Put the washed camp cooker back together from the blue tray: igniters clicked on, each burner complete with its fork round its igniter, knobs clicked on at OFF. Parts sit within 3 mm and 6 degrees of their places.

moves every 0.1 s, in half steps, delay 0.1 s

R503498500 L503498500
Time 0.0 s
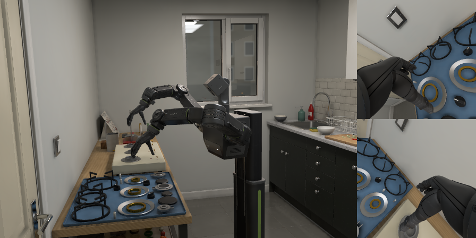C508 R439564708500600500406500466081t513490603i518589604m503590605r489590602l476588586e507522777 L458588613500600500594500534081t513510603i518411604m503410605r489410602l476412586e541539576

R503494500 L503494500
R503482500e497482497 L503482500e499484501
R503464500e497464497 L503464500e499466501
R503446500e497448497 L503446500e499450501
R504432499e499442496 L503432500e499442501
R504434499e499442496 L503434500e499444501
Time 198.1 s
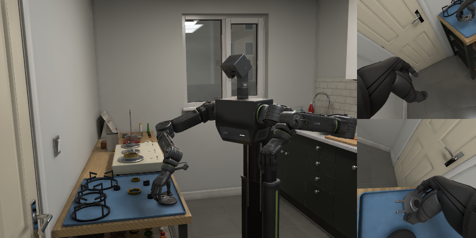C508 R482629583500600499439499421053t513505605i518570606m503572605r490568602l477567592e482569676 L585584526500600500590500544026t513487604i512434605m505463563r492466556l482467550e674553564

R443412591501516499500
R436430603501516499500t499522497r500496499
R431444610501516499500
R428456613500518500500e489468604
R427466617500518500500
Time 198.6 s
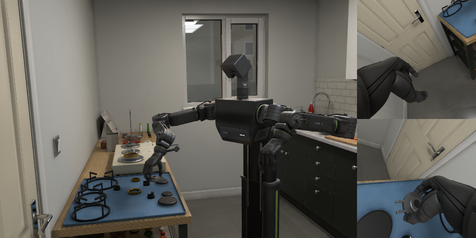C508 R471611600500600499431499427053t513505605i518570606m503572605r489567602l477567592e477560693 L585583526500600500590500544026t513487604i512434605m505463563r492466556l482467550e674552564

R425476619500518500500
R425480619501516499500
R427486617503516500500
R430492615503514500500
R436498603501512501500
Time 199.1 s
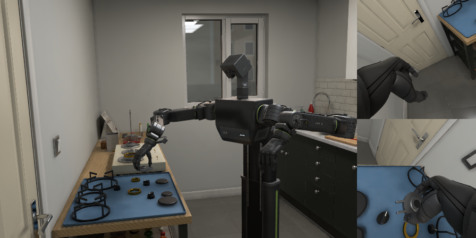C508 R456606623500600499423499436053t512505605i518569606m503572605r489567602l477567592e477556715 L585583526500600500590500544026t513487604i512434605m505463563r492466556l482467550e674553564

R446502588500510500500
R460508566
R475514543500504500500e509492527
R487512524
R496506510501502501500
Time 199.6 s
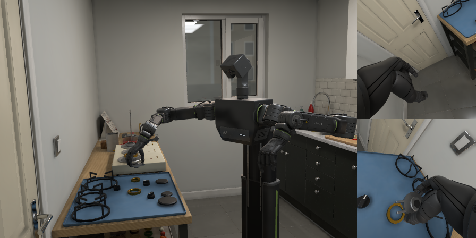C508 R445607640500600499419500441053t512505605i518569606m503572605r489567602l477567592e481554728 L584583526500600500590500544026t513487604i512434605m505463563r492466556l482467550e674553564

hold
hold
R501498501
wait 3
R503498500
hold
hold
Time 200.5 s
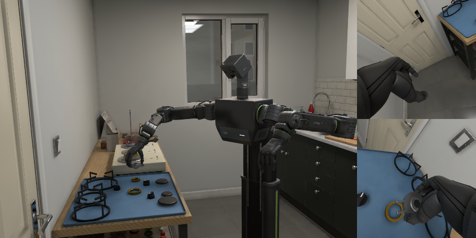C508 R444608641500600500419500442053t512505605i518569606m503572605r489567602l477567592e481554728 L584583526500600500590500544026t513487604i512434605m505463563r492466556l482467550e674553564

hold
R501500501
B501494494
B501484484
B502472473
B503462463
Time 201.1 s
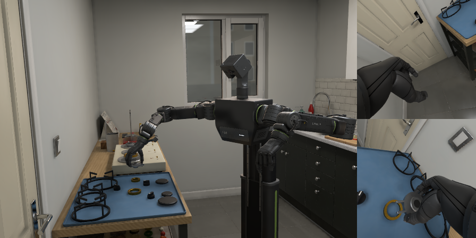C508 R443608645499600501418500443053t512505605i518569606m503572605r489567602l477567592e480554732 L581584527500600501591500542026t513487604i512434605m505463563r492466556l482467550e669553564

B503452453
B503444445
B503439440
B503435436
B503433434
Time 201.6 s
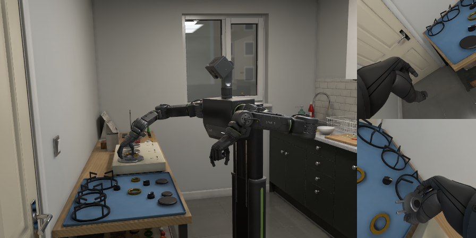C508 R423609693500600500409500459053t512505605i518569606m503572605r489567602l477567592e476554772 L538583553501600500597499525026t513487604i512434605m505463563r492466556l482467550e633553573

B503433435
B503436437
B502441441
R504496499 B502447448
B503455456
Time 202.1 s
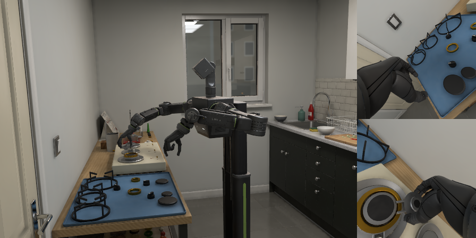C508 R411609760500600500402500481053t512505605i518569606m503572605r489567602l477567592e481554824 L491583597501600500600499502026t513487604i512434605m505463563r492466556l482467550e588553594

B503465466
R502496493500500500500 B502477476
B501488488
hold
hold
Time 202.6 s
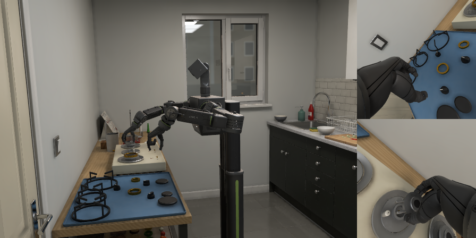C508 R411609793500600499400500492053t512505605i518569606m503572605r489567602l477567592e488554848 L472583623501600499600499491026t513487604i512434605m505463563r492466556l482467550e568553608

hold
hold
hold
R507510507497500500500
R511520506
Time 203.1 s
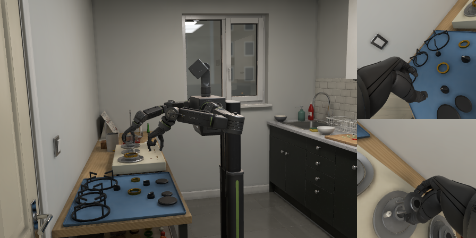C508 R411608792500600500400500492053t512505604i518569606m503572605r489567602l477567592e488554848 L472583621500600500600500491026t513487604i512434605m505463563r492466556l482467550e568553608

R513526505497502500500
R510528502497502500500
R507520502
hold
hold
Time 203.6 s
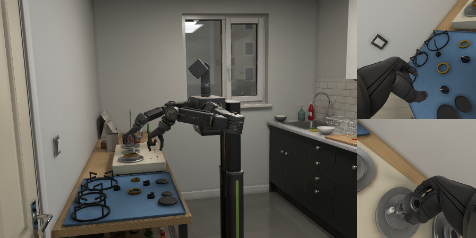C508 R413613792500600498400500493053t512505605i518569606m503572605r489567602l477567592e489555848 L472583621500600500600500491026t513487604i512434605m505463563r492466556l482467550e568553608

hold
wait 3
R501500499
R502504496
R502508496
R503510497
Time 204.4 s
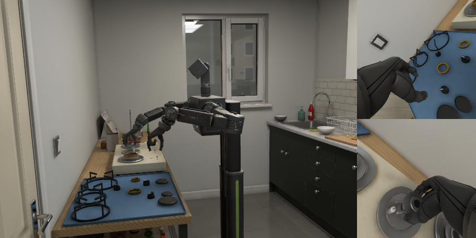C508 R413614792500600498400500493053t512505605i518569606m503572605r489567602l477567592e489556848 L472583621500600500600500491026t513487604i512434605m505463563r492466556l482467550e568553608

R501512499499502501500
R501512501
R501512501
R501512501500500500500
R503514500
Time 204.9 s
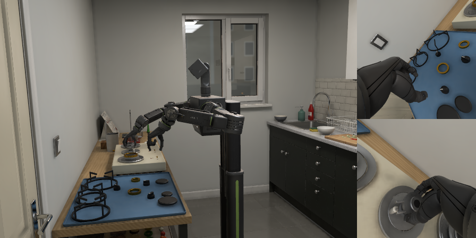C508 R413617792499600497400499494053t512505605i518569606m503572605r489567602l477567592e488557848 L472583621500600500600500491026t513487604i512434605m505463563r492466556l482467550e568553608

R503514500
R503514500
R501512501
R501512501r501497500
R503514500
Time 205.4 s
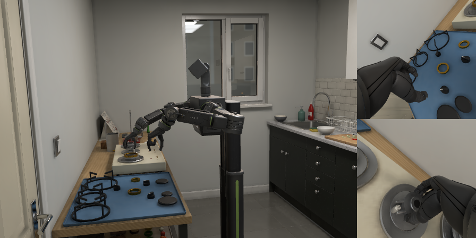C508 R413620792500600497400500494053t512505605i518569606m503572605r489567602l477567592e488558847 L472583621500600500600500491026t513487604i512434605m505463563r492466556l482467550e568553608

R503514500
R503514500
R501510501
R501506501
hold
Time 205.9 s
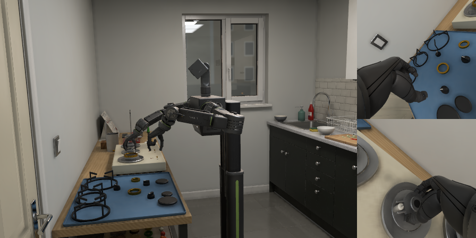C508 R413622792499600497400499493053t512505604i518569606m503572605r490568602l477567592e488559847 L472583621500600500600500491026t513487604i512434605m505463563r492466556l482467550e568553608

hold
hold
R501500501
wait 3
Rt500513499i500492499m500496499r500498500
R503502500t500502500i500499500m500499500r500499500
Rt500499500i500501500m500501500r500501500l500501500
R503502500t500499500i500502500m500502500r500502500l500502500
Rt500499500i500502500m500503500r500503500l500503500
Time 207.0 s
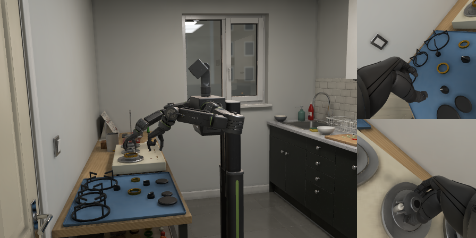C508 R413623792499600497400499494055t512503604i518570606m503572605r490568602l477567592e488559847 L472583621500600500600500491026t513487604i512434605m505463563r492466556l482467550e568553608

Rt500498500i500503500m500503500r500503500l500503500
Rt500495500i500508500m500506500r500510500l500507500
Rt500496500l500509498
Rt501498500
Rr500503500l500505498
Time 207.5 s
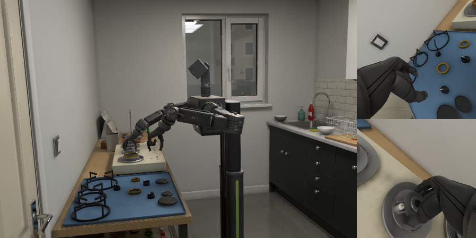C508 R413623792500600497400500494067t512499604i518578606m503578605r490577602l477576591e488559847 L472583621500600500600500491026t513487604i512434605m505463563r492466556l482467550e568553608

hold
hold
hold
hold
R501496501
R501490501
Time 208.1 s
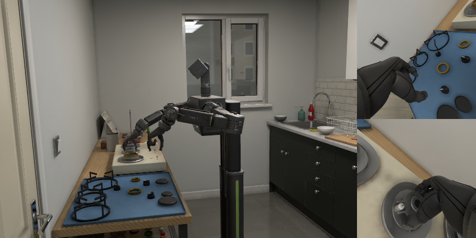C508 R413623792500600497400500494068t513499604i518579606m503579605r490580602l477580590e488559847 L472583621500600500600500491026t513487604i512434605m505463563r492466556l482467550e568553608

R501476501
R503454500
R505436485500498500500t500502500r500497500l500498501
R512430449500496500500t500507501i500498500m500498500
R520440411500492500500t500502500i500499500m500499500r500500499l500499500
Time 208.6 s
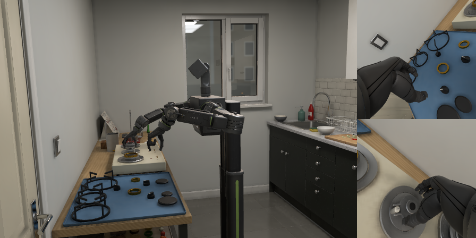C508 R413616790500600497400499493067t513499604i518579606m503579605r490579602l477579590e488557848 L472583621500600500600500491026t513487604i512434605m505463563r492466556l482467550e568553608

R528462382500490500500t500504500i500499500m500499500r500499500l500499500
R531480365500488500500t500511500i500495500m500497500e436506439
R533492358500488500500t500499500i500498500m500498500
R534496356501488501500t500497500m500499500
R534498359501486501500l499503499
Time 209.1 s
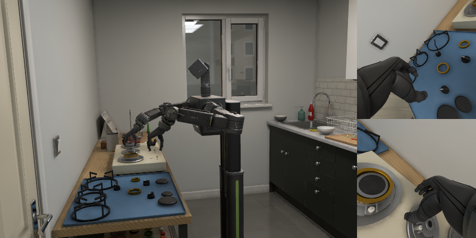C508 R418609766500600498401500486057t513507605i518575606m503576605r490577602l478575592e478557839 L472583621500600500600499491026t513487604i512434605m505463563r492466556l482467550e568552608

R534498359500486500500i500501500e435508407
R533498358500486500500e433480395
R533498358500486500500e436466387
R533500358500484500500e442454379
R534504359500484500500e453468376
